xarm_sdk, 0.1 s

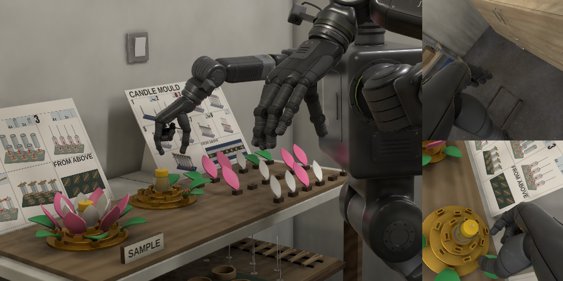R 397 -374 138, 0 2 -100, 100 10 1, 24, tips 15 20 125, 15 73 125, 6 44 74, -10 40 66, -21 39 60. L 242 423 317, 0 0 -100, -87 -50 0, 96, tips 15 12 123, 21 -106 124, 4 -106 125, -13 -107 122, -28 -104 102. Base. Camera 436 1410 504, -8 -98 -19, -100 8 -3
right.set_servo_cartesian([397.1, -374.3, 137.6, 179.7, -1.2, 95.5])
right.set_gripper_position(210)
right.move_thumb(15.2, 19.9, 124.6)
right.move_index(15.3, 73.5, 125.3)
right.move_middle(6.4, 43.8, 74.3)
right.move_ring(-9.7, 40.0, 66.1)
right.move_little(-21.3, 39.2, 59.7)
left.set_servo_cartesian([241.5, 422.9, 316.9, -179.9, 0.0, -60.2])
left.set_gripper_position(850)
left.move_thumb(15.1, 12.0, 123.1)
left.move_index(21.1, -105.7, 124.2)
left.move_middle(4.0, -106.2, 125.3)
left.move_ring(-12.5, -106.9, 121.5)
left.move_little(-28.1, -104.4, 102.2)
base.move(0.0, 0.0, 0.0)

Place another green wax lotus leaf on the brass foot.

right.set_servo_cartesian([383.3, -418.4, 135.3, 179.6, -1.2, 110.5])
right.move_thumb(15.3, 19.8, 124.5)
right.move_index(14.9, 73.1, 125.6)
right.move_middle(6.6, 43.8, 74.3)
right.move_ring(-9.7, 40.0, 66.8)
right.move_little(-21.1, 39.3, 60.3)
left.set_servo_cartesian([241.9, 423.0, 316.8, -179.9, 0.0, -60.2])
